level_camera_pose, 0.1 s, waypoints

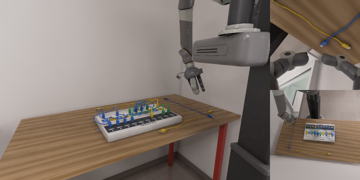R 398 253 938, 21 93 -30, 48 17 86, 22, tips 0 -24 158, 30 125 157, 0 22 160, -30 125 157. Base. Camera 404, 0 23 97, 100 1 0
R600563485521593470548517586022t500500500i500500500m500500500r500500500 B500500500

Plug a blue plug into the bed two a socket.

R610571483530588464568507573022t500499500i500499500 B501500500
